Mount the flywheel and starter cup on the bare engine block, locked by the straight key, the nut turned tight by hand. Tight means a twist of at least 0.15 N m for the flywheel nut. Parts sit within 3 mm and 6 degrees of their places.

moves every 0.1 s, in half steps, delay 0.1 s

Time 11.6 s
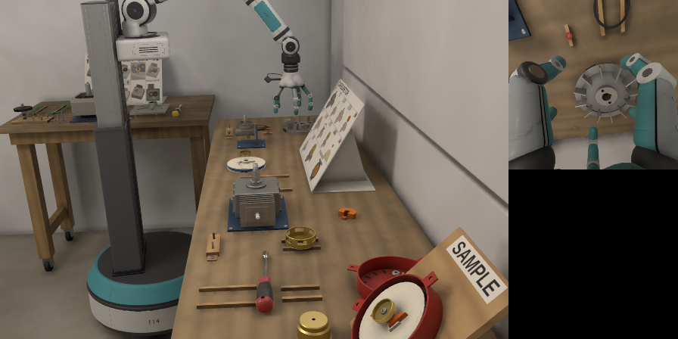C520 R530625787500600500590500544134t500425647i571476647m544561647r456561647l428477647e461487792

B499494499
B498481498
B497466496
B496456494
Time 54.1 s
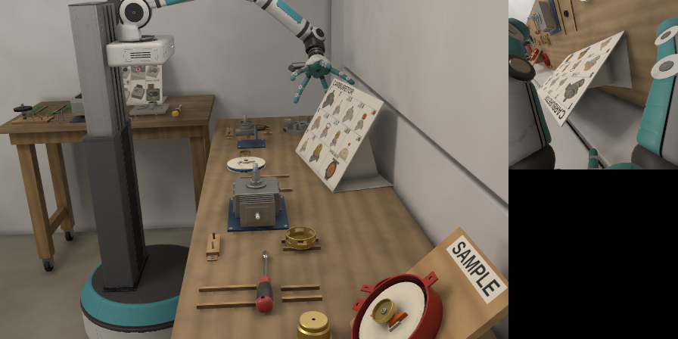C520 R553598736501567425588535532158t500383627i612463629m569595629r431596629l387463629e468498772

R489514543508502499500
R486520561515504495500
R484526575524510491500
R483530583534514489500
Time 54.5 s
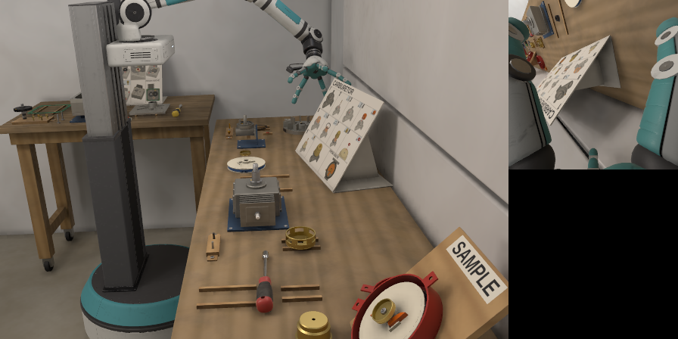C520 R550603750501575433591528532158t500383627i612463629m569595629r431596629l387463629e467497776

R481534583543518487500
R482532581549520487500
R482534576550522488500
R484538575549522491500
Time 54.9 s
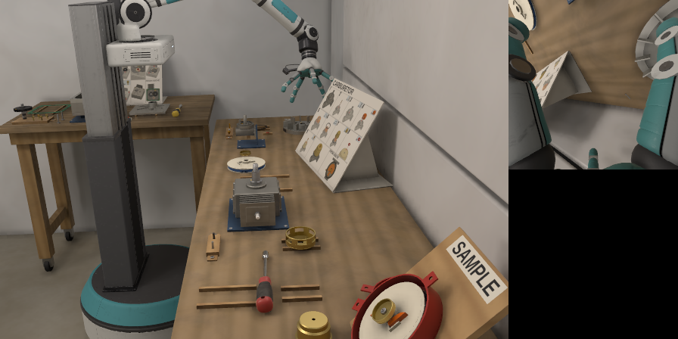C520 R547611767501591458596511526158t500383627i612463629m569595629r431596629l387463629e465493777

R485544577550522495500
R485550577547522496500
R485556573539520498500
R485558559528512498500
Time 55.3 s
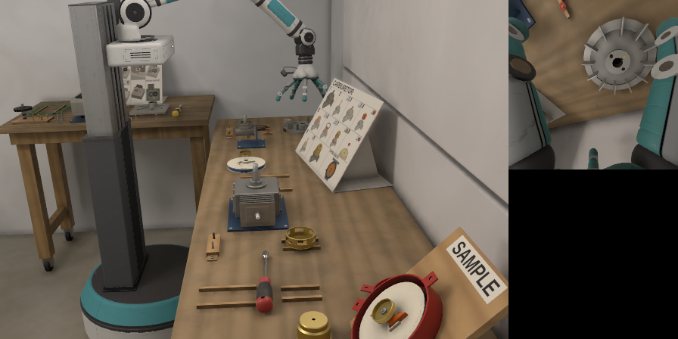C520 R544622785500599490599501511158t500383627i612463629m569595629r431596629l387463629e466495777

R490556540517506499500
R494548520
R496534506
R497518499502500499500
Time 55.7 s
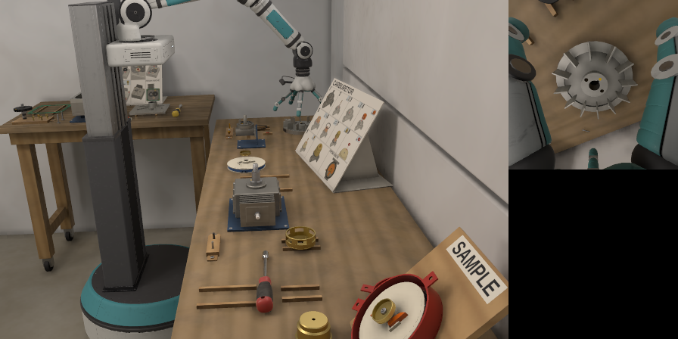C520 R542633794500600500600500507158t500383627i612463629m569595629r431596629l387463629e468502778

hold
hold
hold
R497498499
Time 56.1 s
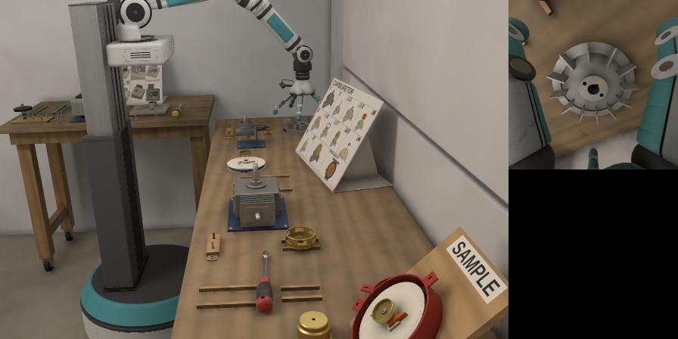C520 R542635794500600501600500507158t500383627i612463629m569595629r431596629l387463629e468503778

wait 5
R499504498t500504503i496501503m498497503r502497503l504501503
R497514499t500507506i492503505m495494505r505493505l508503505
R496526500t500510508i489504507m493491507r507491507l511504506
R496536500500498500500t500511509i489504508m493491507r507490508l509503505
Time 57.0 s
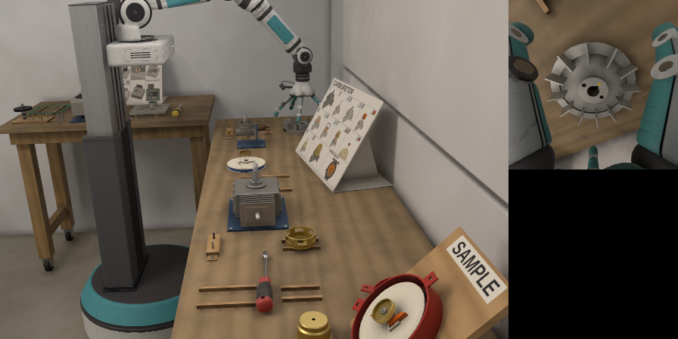C520 R542638794500600500600500507158t500389633i605466634m565590634r435589634l395466634e469505778

R497540499t500511509i489503508m494491507r507491508l508502505
R497538499t500511508i489503507m494492506r506491507l508503506
R497528499t500511507i489504507m494491507r506491507l510503507
R499516498t500511505i489504506m494491506r506491506l511504507
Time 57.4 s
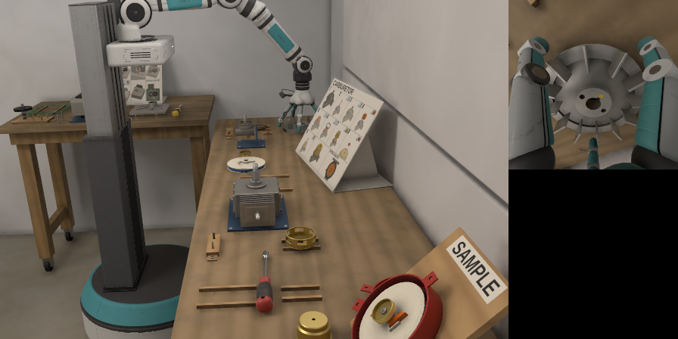C520 R542647794500600500600500507158t500402643i592470642m558580641r442579642l405469641e470513778

R499506498t500502501i490503505m494491506r507490505l512504506
Rt500498499i490503503m493491504r507490503l511504504
Ri497501501m501501499r500501500l510503502
Rt500506502i491504503m496496502r504496502l504502502
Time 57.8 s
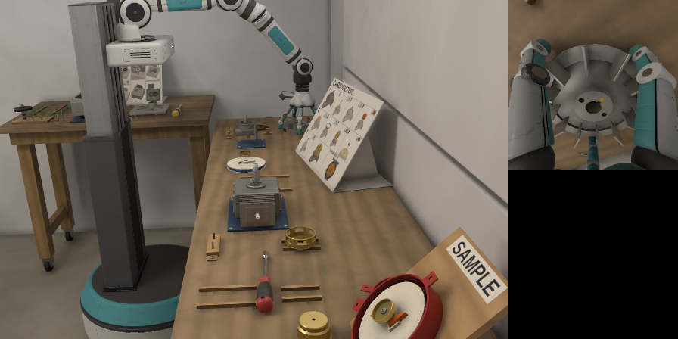C520 R542647794500600500600500507158t500400641i586471645m555574645r445574645l413471645e470514778

Rt500519507i475509507m487484507r513483507l519507507
Rt500528509i459514507m476469508r524468508l535511508
Rt500527507i455515505m475466507r526465507l541513507
Rm475466506r526465507
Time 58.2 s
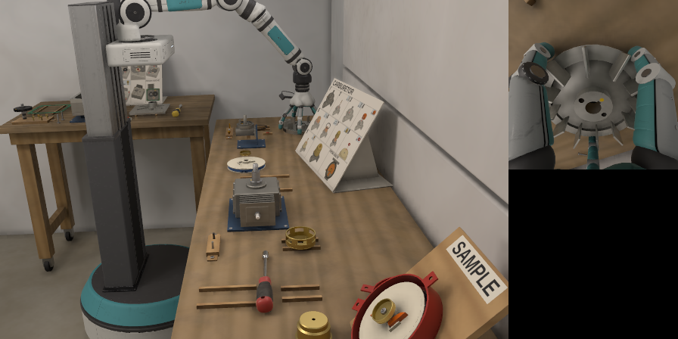C520 R541647794500600500600500508158t500409644i584473646m553573646r446574645l414473646e470513778

Ri455515504r527464506l541512506
Rm474465506
R501500497l541513506
R501492497r526465507
R501480497
R498456495
R495432489500498500500
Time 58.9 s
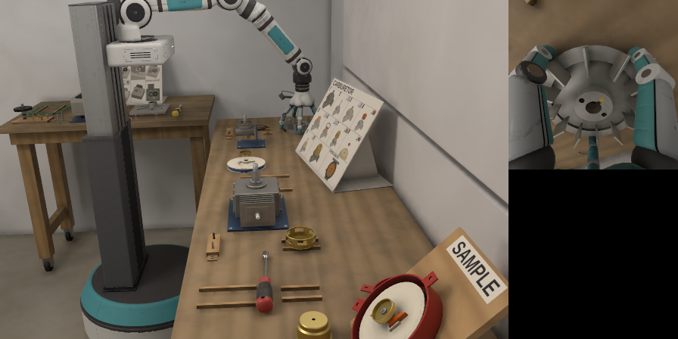C520 R542645794500600500600500507158t500410644i583473647m553573646r446574645l414473646e470510778

R481412469500490500500t500521506i456515504m475466506
R469408446500482500500
R457416425500470500500
R446428410500458500500
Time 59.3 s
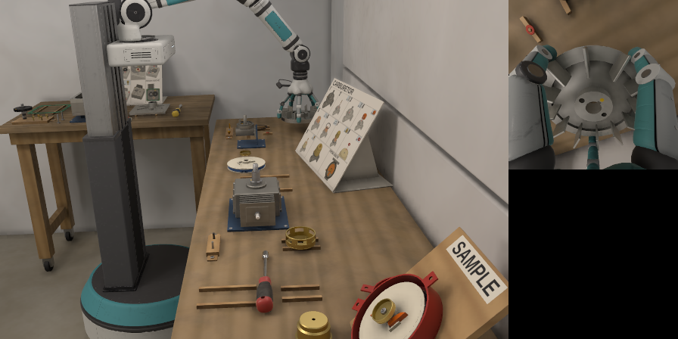C520 R537629786500600500598500518158t500410644i584473647m553573646r446574645l414473646e465491772

R444440405500450500500
R446448406500446500500
R448456409498446501500
R447460412498446501500i456516504r528465507l541514506
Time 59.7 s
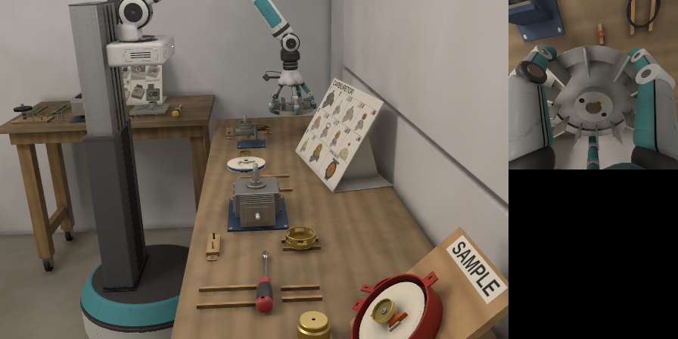C520 R524617763501600501581499558158t500410644i583473647m553573646r446574645l414473646e459475761

R447464412500444500500
R447466408500444500500
R442466401498446501500
R440466398498450501500
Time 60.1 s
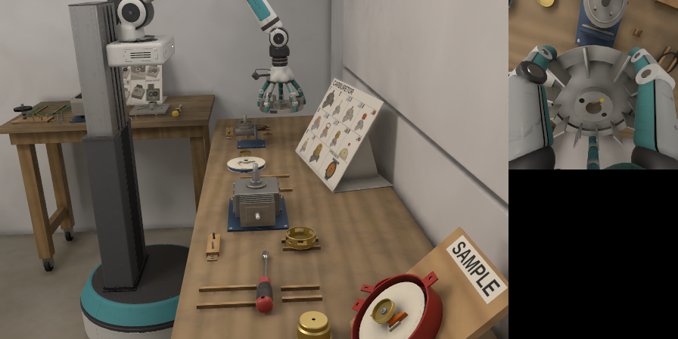C520 R512611743500600501550499587158t500410644i584474647m553573646r446574645l414473646e451466751

R443468403498458501500
R446472410500468500500
R455478426500480500500
R465482441498490501500
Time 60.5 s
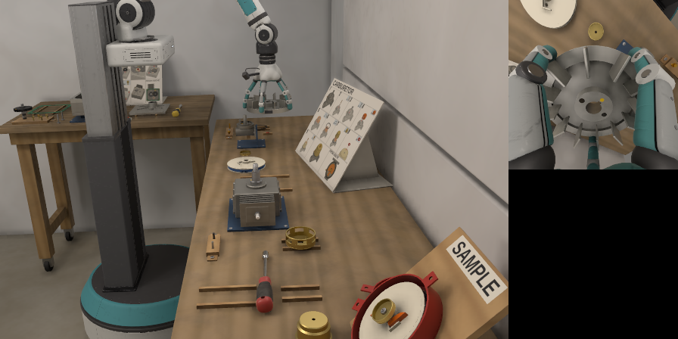C520 R502607725500600501528499596158t500410644i584474647m553573646r446574645l414473646e444461741

R476486461498496501500i457516504m475467506r528465507l541514506
R485488476
hold
R497492499
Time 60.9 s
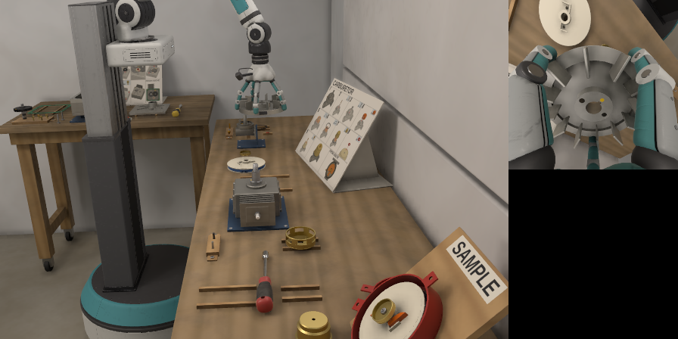C520 R497605717500600501525499597158t500410644i584474647m553574646r446574645l414474646e442460738

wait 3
Ri457517504m474467506r529464506l540515505
hold
hold
B500498500
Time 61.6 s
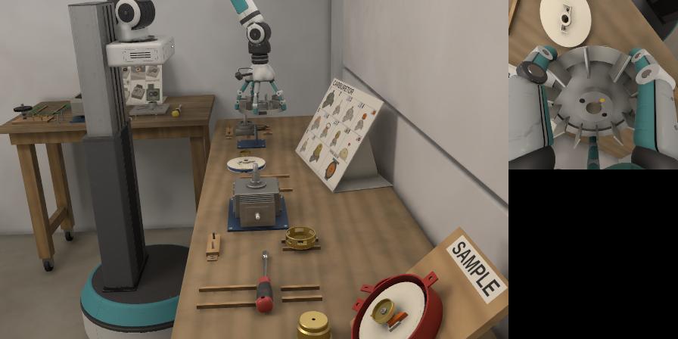C520 R497606717500600500525500597158t500411645i584474647m553574646r446575645l414474646e442460738

B500493500
B499486500
Rt499519505i457517504 B499478500
B498471499
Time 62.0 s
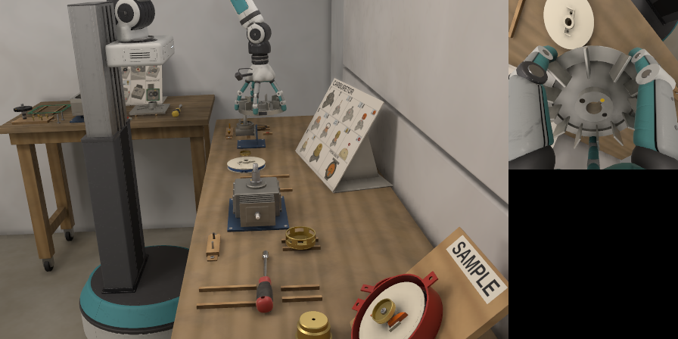C520 R497605712500600500525500597158t500411645i584474647m553574646r446575645l415474646e442460732

B498464499
R497494499 B498458499
B498452500
B497448499
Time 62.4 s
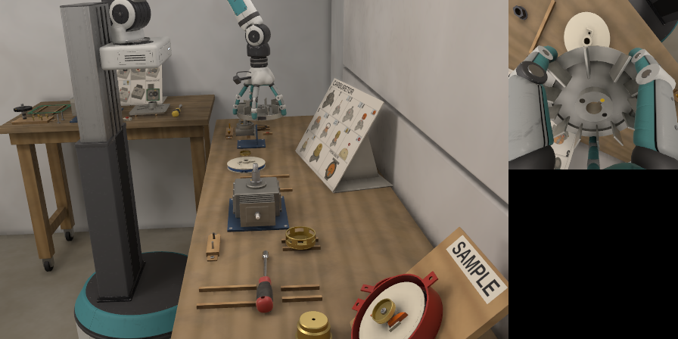C520 R496606690500600500525500597158t500411645i584474647m553574645r446575645l415474646e441460714

B497444499
B497440499
Rt499518505i458518504m473467506r530463506 B497436499
B496434499
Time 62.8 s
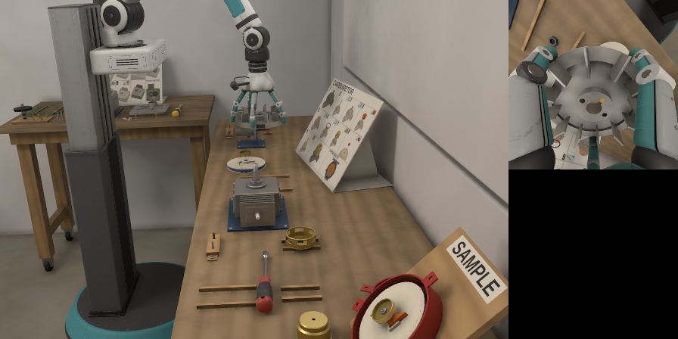C520 R494606667500600500526500597158t500411645i584474647m553574645r446575645l415474646e439460687

B496433499
B496433499
B497433499
B497434499
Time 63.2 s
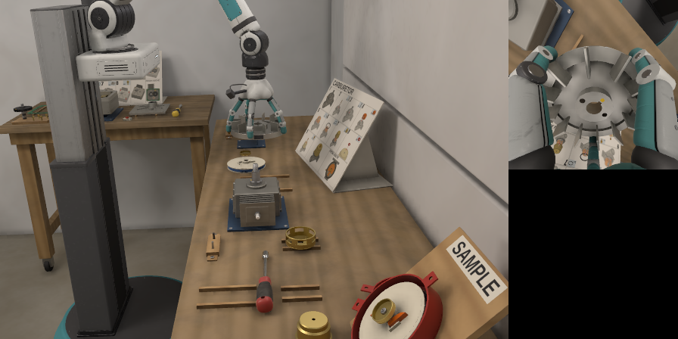C520 R492606636500600500526500597158t500411645i584475647m553574645r446575645l415474646e437460657

B497437499
Rt499517505m473466506l539515505 B496440499
B496443499
B497447499
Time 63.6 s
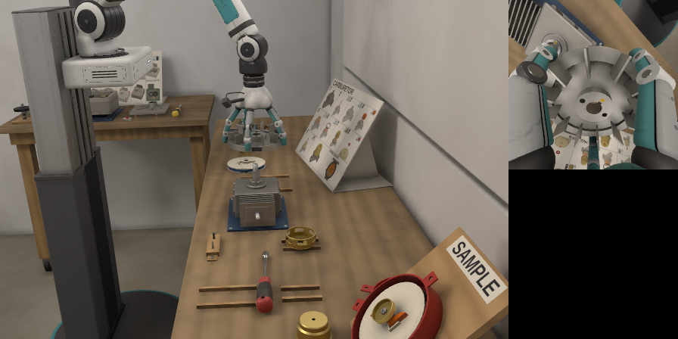C520 R490606608500600500526500597158t500411645i584474647m553574645r446575645l415474646e435460630

B498452499
B498457500
B498463500
R497490503t499517505m472466506r531463506 B498470499
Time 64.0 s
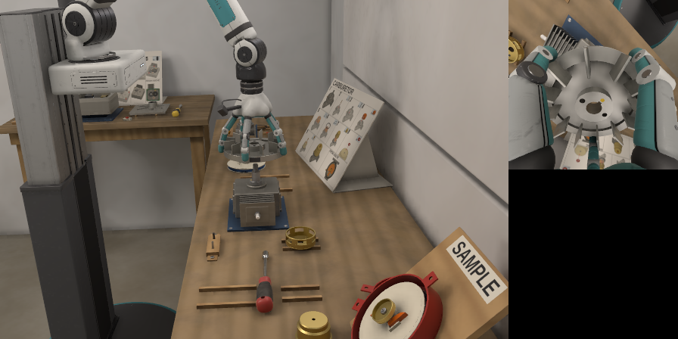C520 R489606587500600500526500596158t500411645i584474647m553574645r446575645l415474646e434460611

B499478499
B499485500
B500492500
hold
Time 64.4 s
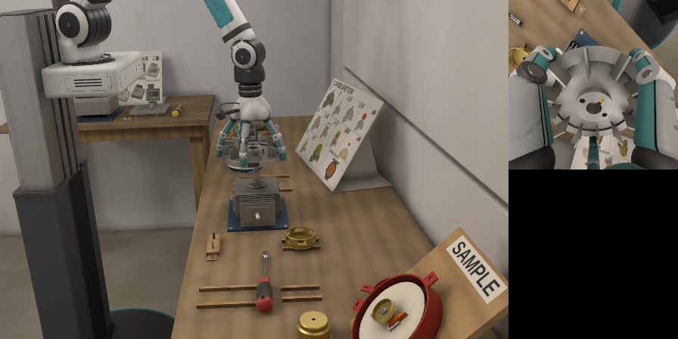C520 R489606581500600500526500596158t500411645i584474647m553574645r447575645l415474646e433460603

hold
Rt499516505i458519504r532462506l538516505
hold
hold
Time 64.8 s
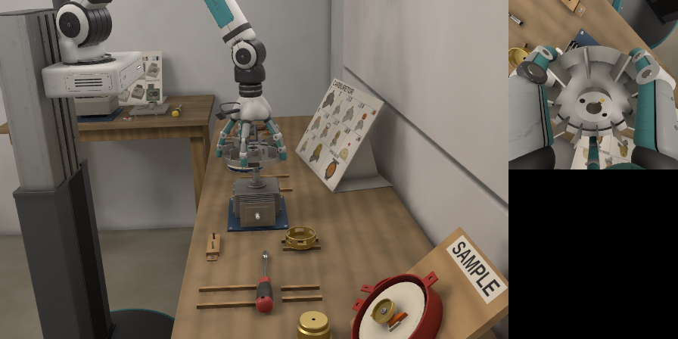C520 R489606582500600500527500596158t500411645i584474647m553574645r447575645l415474646e433460603

R500494504
R502494510
R504498518500498500500
R505502520500496500500
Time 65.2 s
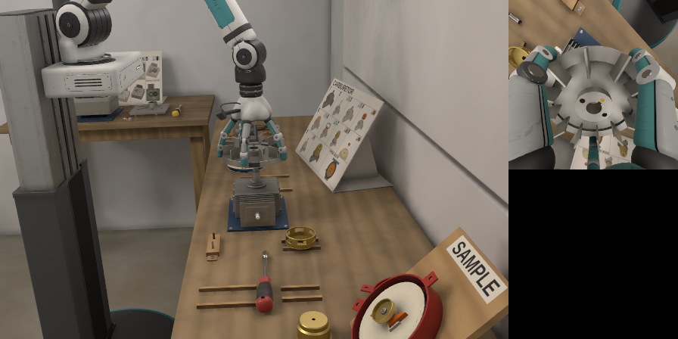C520 R489606584500600500526500597158t500411645i584474647m553574645r447575645l415474646e434460604

R504504514
R502502504
R497498499
hold
